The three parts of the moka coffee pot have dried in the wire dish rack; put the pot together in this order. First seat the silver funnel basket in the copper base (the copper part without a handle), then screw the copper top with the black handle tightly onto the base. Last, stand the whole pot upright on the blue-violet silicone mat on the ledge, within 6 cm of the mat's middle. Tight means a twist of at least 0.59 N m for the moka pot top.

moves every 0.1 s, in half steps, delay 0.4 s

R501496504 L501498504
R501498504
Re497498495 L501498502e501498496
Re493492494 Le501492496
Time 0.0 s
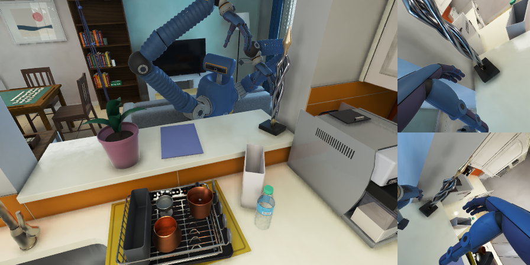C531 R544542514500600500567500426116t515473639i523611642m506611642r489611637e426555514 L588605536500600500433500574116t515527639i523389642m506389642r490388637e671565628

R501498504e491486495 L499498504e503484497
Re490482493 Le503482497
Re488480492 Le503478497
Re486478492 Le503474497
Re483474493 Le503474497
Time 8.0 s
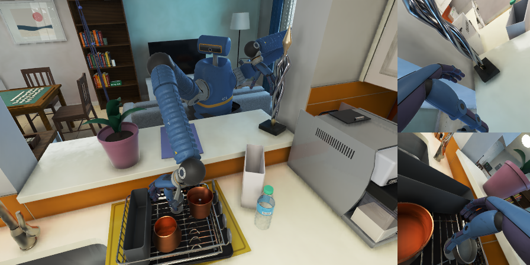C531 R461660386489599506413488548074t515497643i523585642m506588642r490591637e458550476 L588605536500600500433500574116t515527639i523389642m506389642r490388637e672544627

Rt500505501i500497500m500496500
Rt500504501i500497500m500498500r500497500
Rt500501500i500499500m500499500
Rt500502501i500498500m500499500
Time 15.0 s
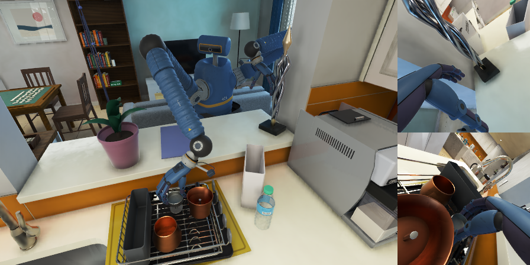C531 R471660391489599494410488458064t514503644i523582642m506583642r490577638e449535491 L587605536500600500433500574116t515527639i523389642m506389642r490388637e672544627

R497418495500502500500e427532506
R501414482500510500500e456532493
R501422467500520500500t501512501
R506440466500520500500
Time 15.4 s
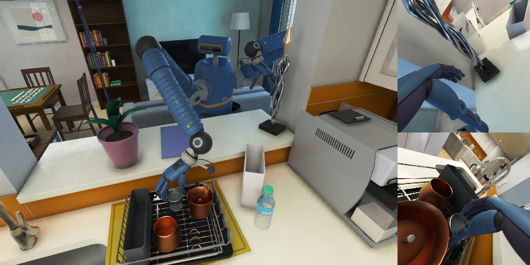C531 R471652391489599494410488458064t514504644i523582642m506583642r490577638e440537493 L588605536500600500433500574116t515527639i523389642m506389642r490388637e672544627

R505458476500514500500e512514479
R501476490e499518483
hold
hold
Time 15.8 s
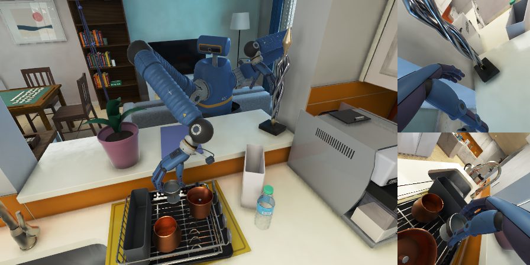C531 R471637385489599496406488468065t514503644i523582642m506583642r490577638e436540492 L587605536500600500433500574116t515527639i523389642m506389642r490388637e672544627

hold
hold
R499496502500502500500t502513502
R492498498500508500500
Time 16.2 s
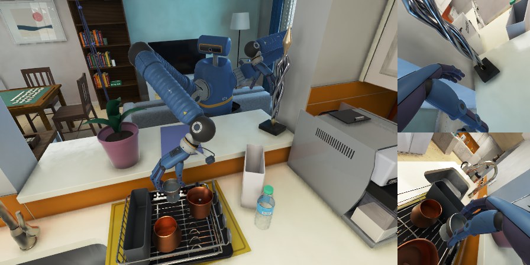C531 R471635383489599496405488470065t514503643i523582642m506583642r490577638e436542491 L587605536500600500433500574116t515527639i523389642m506389642r490388637e672544627

R484500491500514500500e522506483
R476504483500518500500e533506478
R473502478499524502500e543508473
R472504473499528502500e551512469
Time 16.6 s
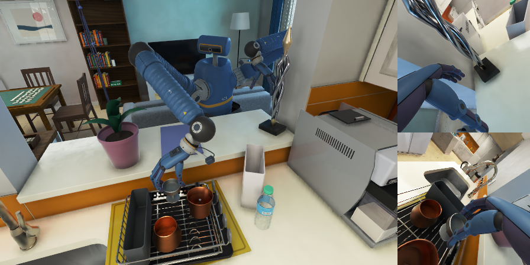C531 R471635383489599496405488473065t515502643i523582642m506583642r490577638e436542490 L588605536500600500433500574116t515527639i523389642m506389642r490388637e672544627

R473500471499530502500e558514467
R475500470500532500500e563518462
R480498467500532500500e568522459
R489494468499530502500e571526458
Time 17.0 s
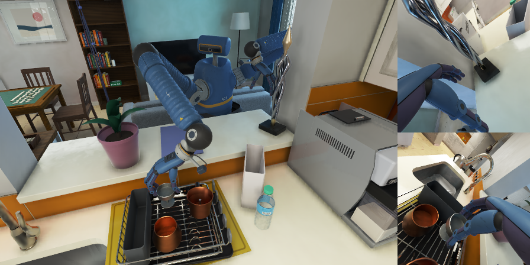C531 R465636378488599499401488489065t515502643i523582642m506583642r490577638e444543486 L587605536500600500433500574116t515527639i523389642m506389642r490388637e672544627

R494496469499528502500e571534458
R501496469498526501500e572538459
R508496471499524502500e570542460
R514492473500520500500e566544461
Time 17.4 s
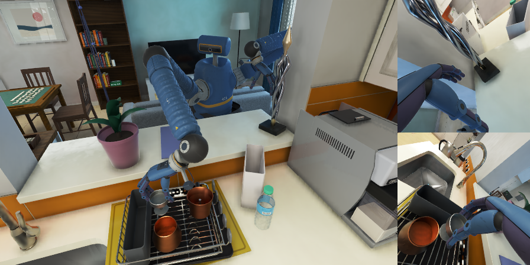C531 R461637370487599502402487512065t515502643i523582642m506583642r490577638e457546479 L588605536500600500433500574116t515527639i523389642m506389642r490388637e672544627

R515494477500518500500e559546463
R518496482500514500500e551546467
R517494484500510500500e546542472
R516496488500508500500e536540475
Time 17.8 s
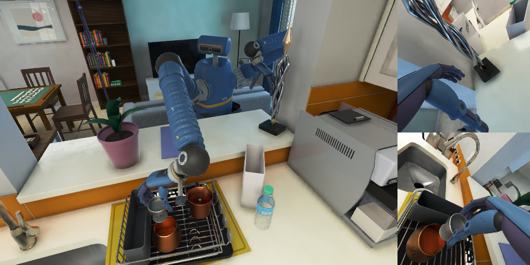C531 R462637363488599504405487530065t516502643i523582642m506583642r490577638e470552472 L588605536500600500433500574116t515527639i523389642m506389642r490388637e672544627

R513496491498506499500e529534479
R509496496498504499500
hold
hold
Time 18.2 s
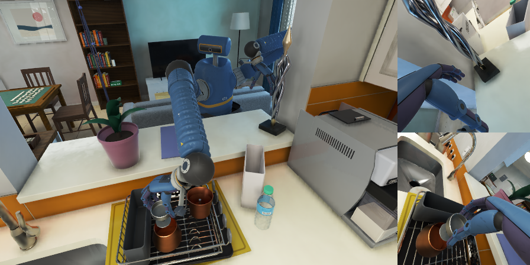C531 R466637359488599506408487538065t516502643i523582642m506583642r490577638e479558468 L588605536500600500433500574116t515527639i523389642m506389642r490388637e672544627

hold
hold
R499498504
R499514504e494524486
R496530505e478532481
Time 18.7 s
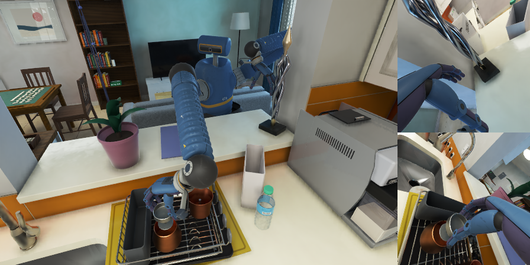C531 R467637358488599505409487540065t516502643i523582642m506582642r490577638e481560467 L587605536500600500433500574116t515527639i523389642m506389642r490388637e672544627

R494542505e473538480
R494546505e477540479
R497538503500500500500e489536482
R499526504
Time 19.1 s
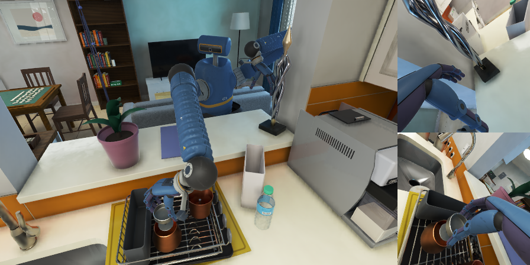C531 R467641358488599505409487540065t516502643i523582642m506582642r490577638e478561466 L588605536500600500433500574116t515527639i523389642m506389642r490388637e672544627

R503518505
R502518507t500509502i499493499m500496500
R501510504t500503501i500497500m500499500
Rt500499500i500501500m500501500
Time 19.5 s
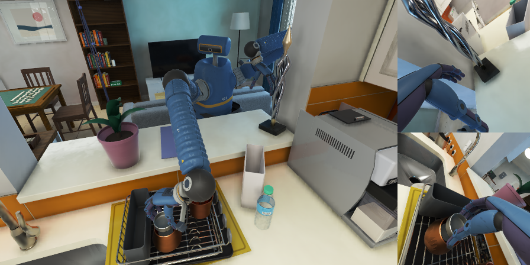C531 R466650358488599506409487540065t516502643i523582642m506582642r490577638e474566464 L587605536500600500433500574116t515527639i523389642m506389642r490388637e672543627

Rr500501500
Ri500501500m500501500r500502500
R499494504t500499500i500501500m500501500
Rt500497500i500503500m500503500r500504500
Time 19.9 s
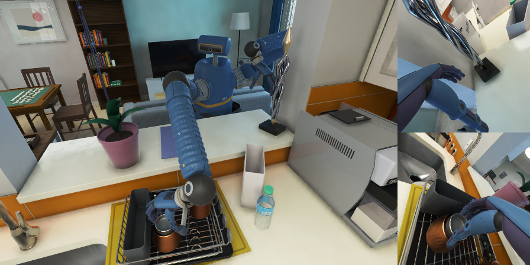C531 R466653358488599506409487540067t515501643i523583643m506583643r490577638e474567464 L588605536500600500433500574116t515527639i523389642m506389642r490388637e672544627

Rt500493499i500506500m500506500r500509500
Rm500504500r500511500
Rt500496499
Rt500499499
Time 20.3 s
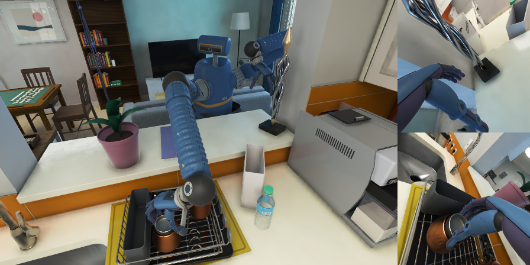C531 R466653358488599506409487540071t515499643i523585642m506585643r490580638e474567464 L588605536500600500433500574116t515527639i523389642m506389642r490388637e672544627

hold
hold
hold
R503478505500498500500
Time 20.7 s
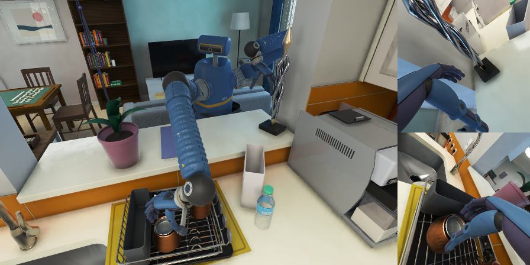C531 R466653358488599506409487540081t515493641i524590643m506589643r490590638e474567464 L588605536500600500433500574116t515527639i523389642m506389642r490388637e672544627

R507460506500494500500t500498500i499501500m500502500r500502500
R520442516500486500500t500495502i499505500m500506500r500505500
R534432527500478500500t500491500i500508500m500509500r500508500e483462522
R550432535500474500500t500488499i500510500m500510500r500510500e473458528
R553446540500474500500t500489498i500510500m500510500r500510500e466468523
R547460532500480500500t500492498i500508499m500508499r500508500e478478517
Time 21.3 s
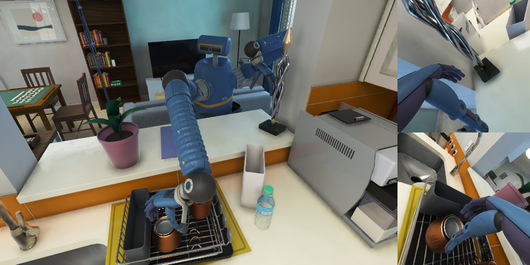C531 R467649359488599505408487537083t515493642i523591643m506590643r490592638e473562466 L588605536500600500433500574116t515527639i523389642m506389642r490388637e672544627

R531476524500486500500
R515486513
R505492506
hold
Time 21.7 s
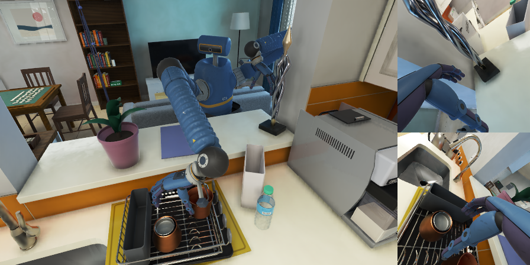C531 R477636365487599503403487519108t515480641i523603643m506603643r490604638e466553473 L588605536500600500433500574116t515527639i523389642m506389642r490388637e672544627

hold
hold
R499496504500498500500
R494496505498492501500
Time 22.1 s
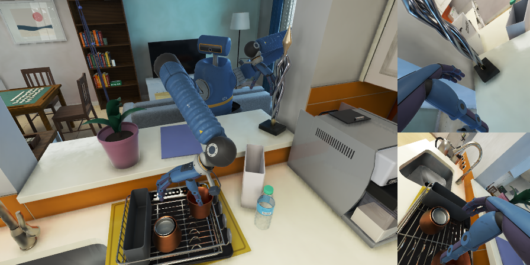C531 R480635367487599502402487515114t515477640i523606642m506606642r490607638e465551474 L588605536500600500433500574116t515527639i523389642m506389642r490388637e672544627

R491496504497484503500
R486496504497478503500
R484498506497470503500
R486500506497462503500
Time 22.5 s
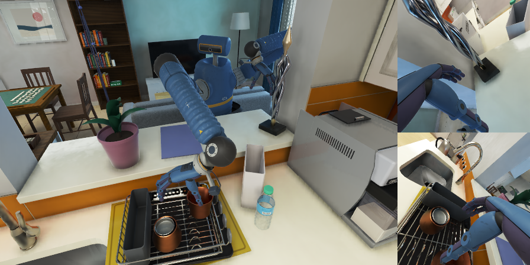C531 R479635367487599502402486513114t515477640i523606642m506606642r490607638e464550474 L588605536500600500433500574116t515527639i523389642m506389642r490388637e672544627

R491502510494454505500
R499502512494448505500
R507502519496444505500e442490527
R516506523498440506500e440494528
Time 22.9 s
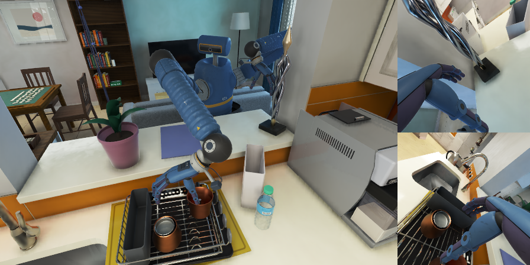C531 R476635367484599497402484491114t515477640i523606642m506606642r490607638e458547478 L587605536500600500433500574116t515527639i523389642m506389642r490388637e672544627

R527506529496438505500e442496529
R536506535496438505500e442496529
R544506542496440505500
R549506548496444505500
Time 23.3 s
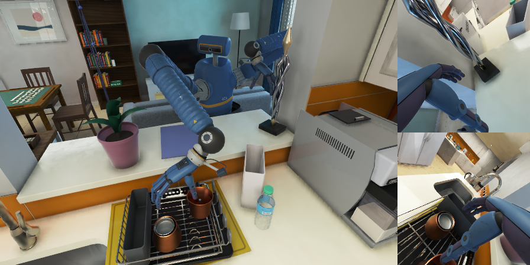C531 R477637369484598488414480453114t515477640i523606642m506606642r490607638e445543486 L588605536500600500433500574116t515527639i523389642m506389642r490388637e672544627

R549508548499448504500
R545502544499456502500
R536500540498464501500
R526500531498474501500
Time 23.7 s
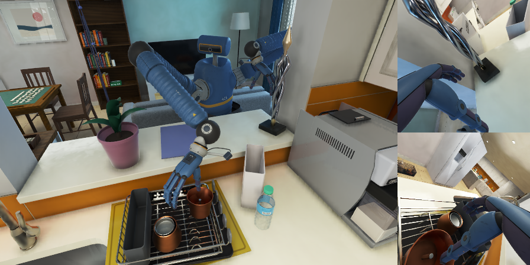C531 R486639377487597478444475421114t515477640i523606642m506606642r490607638e433541493 L587605536500600500433500574116t515527639i523389642m506389642r490388637e672544627

R517498520500486500500
R507496510500494500500
hold
hold
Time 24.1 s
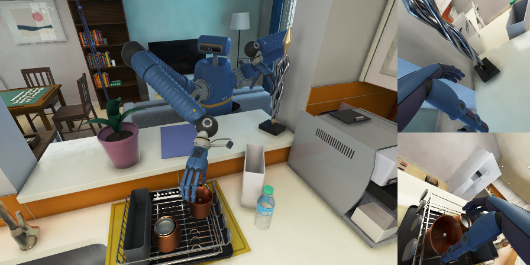C531 R495641384491596474468473409114t515477640i523606642m506606642r490607638e425542497 L587605536500600500433500574116t515527639i523389642m506389642r490388637e672544627

hold
Re518492497
Re539470503
Re556456508
Re562454510
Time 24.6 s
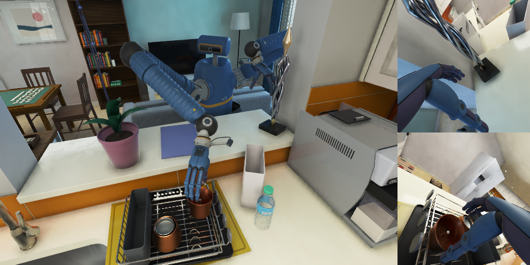C531 R496641385492596474471473408114t515477640i523606642m506606642r490607638e425542497 L588605536500600500433500574116t515527639i523389642m506389642r490388637e672544627

Re564458508
Re566460509
Re571462508
Re571466508
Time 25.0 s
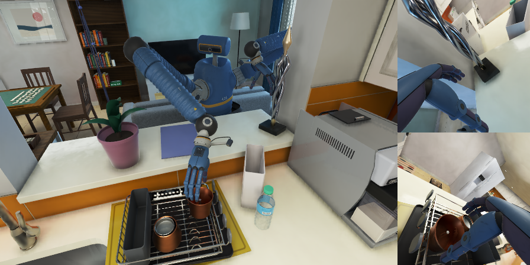C531 R496641385492596474471473408114t515477640i523606642m506606642r490607638e434533500 L588605536500600500433500574116t515527639i523389642m506389642r490388637e672544627

Re553478503
hold
hold
hold
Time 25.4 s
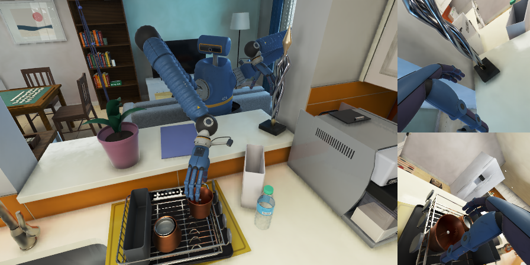C531 R496641385492596474471473408114t515477640i523606642m506606642r490607638e448524504 L588605536500600500433500574116t515527639i523389642m506389642r490388637e672544627

R498512501t500499500r500501500e481524480
R498526499t500498499i500502500m500502500r500502500e456546464
R499536498e446558457
R499536498498500499500e447560460
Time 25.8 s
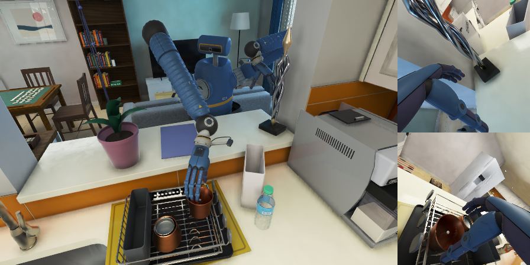C531 R496641385492596474471473408114t515477640i523606642m506606642r490607638e451523504 L588605536500600500433500574116t515527639i523389642m506389642r490388637e672544627

R498534499e449562462
R500528500e452560465
R499512502e471540477
Re491518487
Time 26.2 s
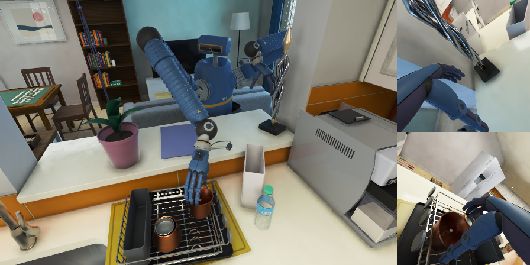C531 R495647384492596474471473408116t515475639i523608642m506608642r490609638e440532498 L587605536500600500433500574116t515527639i523389642m506389642r490388637e672544627

hold
Rt500509502i500497500m500497500r500499500
Rt500519502i500493500m500494500r500495500
Ri500491501m500491501r500492500
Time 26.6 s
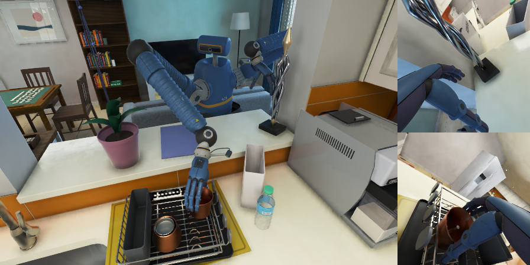C531 R495653384492596473471472409116t515475639i523608642m506608642r490609638e433540494 L587605536500600500433500574116t515527639i523389642m506389642r490388637e672544627

Rt500506502i500490500m500490500r500490500
Ri500498500m500499500
Rt500519503i499490501m500497500
Rt501537503i499482501m500493500
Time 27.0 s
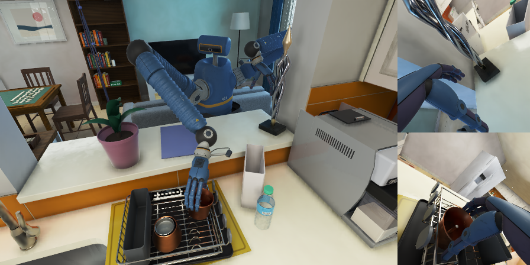C531 R495653384492596473471472409102t515487641i523603642m506604642r490605638e433540494 L588605536500600500433500574116t515527639i523389642m506389642r490388637e672544627

Rt502550502i498473499m500487499
Rt502545501i498471499m500487499
Rm500486499r500499500
Ri498468499
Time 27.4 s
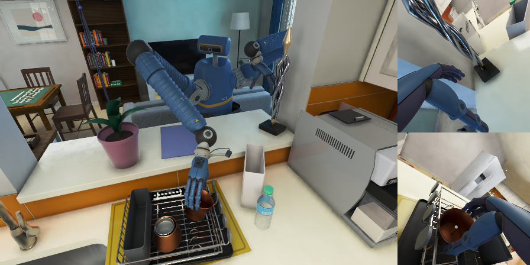C531 R495653384492596473471472409089t515495644i523599642m506599642r490597638e433540494 L587605536500600500433500574116t515527639i523389642m506389642r490388637e672544627

Rt504543500
hold
Rt503533502i498476500m500488500
Rt501511502i499492501m500496500
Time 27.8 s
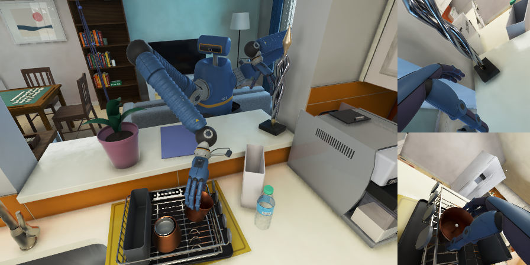C531 R495653384492596474471472409088t513498646i524602642m506600642r490596638e433540494 L587605536500600500433500574116t515527639i523389642m506389642r490388637e672544627

Rt500501500i500501500m500501500
Rt500501498r500501500
Rr500502500
Rt499500498i500500501m500501500
Rt499497499i500503500m500503500r500504500
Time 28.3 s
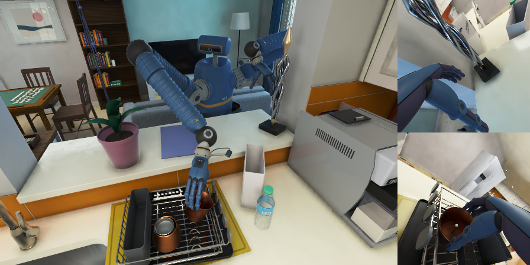C531 R495653384492596474471472409093t514495645i524603642m506602642r490596638e433540494 L588605536500600500433500574116t515527639i523389642m506389642r490388637e672544627

Rt500489499i500506500m500506500r500508500
Rt501485498i499507500m500508500r500510500
Rt502485497i499504500m500505500
Rm500501500
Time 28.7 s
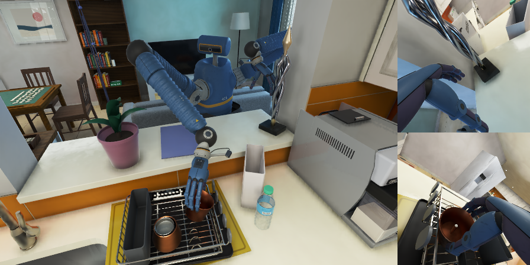C531 R495653384492596474471472409094t513495643i524605642m506603642r490599638e433540494 L587605536500600500433500574116t515527639i523389642m506389642r490388637e672544627

Rt501495498i500498500
Ri500498500
Rm500499500
hold
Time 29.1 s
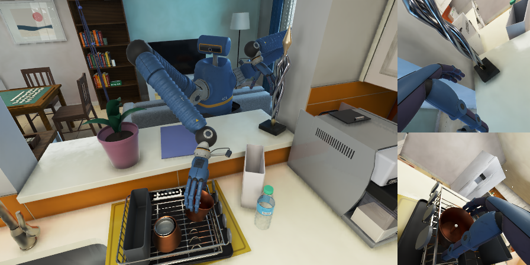C531 R495653384492596473471472409116t515478641i523611642m506610642r490609638e433540494 L588605536500600500433500574116t515527639i523389642m506389642r490388637e672544627

hold
R502496501500502506500t500499500m500501500r500501500e506512485
R504498499499502510500t500498500i500501500r500502500e510516480
R505502497499502516500e517522472
R507504498500504523500e523526465
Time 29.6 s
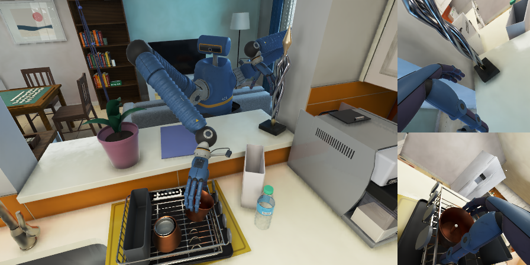C531 R495653384492596473471472409116t515475639i523609642m506609642r490609638e433540494 L587605536500600500433500574116t515527639i523389642m506389642r490388637e672544627

R507504496500504527500e530526463
R506504495501504525500
R505500497501504519500e539510474
R504498501498502514500e519514478
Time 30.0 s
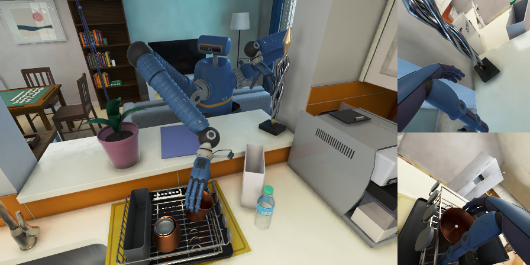C531 R495654383482595474472469409116t515474639i523610642m506609642r490610638e436543490 L588605536500600500433500574116t515527639i523389642m506389642r490388637e672544627

hold
R499496504499500502500
hold
Rt500508502i500497500m500496500r500497500
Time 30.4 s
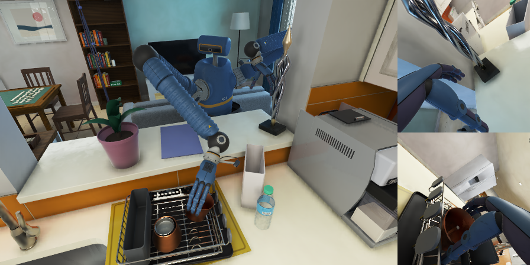C531 R496655381466591475474466410116t515474639i523610642m506609642r490610638e442545485 L588605536500600500433500574116t515527639i523389642m506389642r490388637e672544627

R501496502t500511502i500493500m500493500r500494500
Rt500513503i500491500m500490500r500491500
Rt500509503i500490500m500490500r500490500
Rt500514505i499496500m500498500r500495500
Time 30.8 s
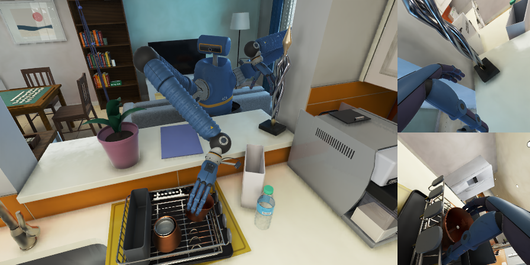C531 R495655382464590475475465410116t515474639i523610642m506609642r490610638e442545485 L587605536500600500433500574116t515527639i523389642m506389642r490388637e672544627

Rt500532507i499486502m500493500
Rt500548505i498476501m500488500
Rt501545502i498470500m500483499
Rt501542501m500481499
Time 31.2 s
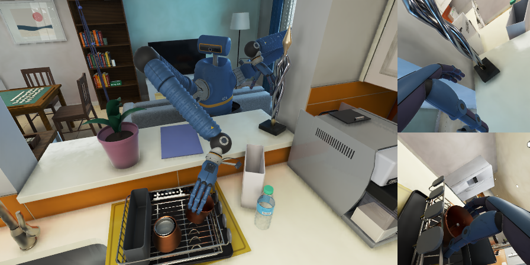C531 R496655381464590475475465410105t515482641i523603642m506602642r490599638e442545485 L588605536500600500433500574116t515527639i523389642m506389642r490388637e672544627

Ri498467500r500494500
Rt503543502
hold
hold
